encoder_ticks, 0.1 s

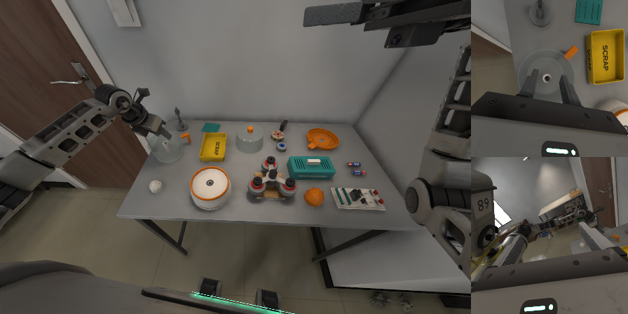R joints 55 22 -9 107 -61 84 -8, 364 -61 1297, -22 97 -7, 94 20 -28, 110. L joints 34 55 -29 95 -122 77 9, 523 356 923, 41 -9 -91, -21 -98 0, 42. Torso joints 446. Base. Head 9 49. Camera 117 12 1316, 65 10 -75, 16 -99 0
2677,2294,1945,3269,1355,3006,1960,110,2439,2671,1717,3128,662,2928,2150,42,446,0,0,2048,2150,2605

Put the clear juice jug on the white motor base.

2677,2294,1945,3269,1355,3006,1961,110,2418,2672,1715,3126,653,2900,2148,42,446,0,0,2048,2151,2605
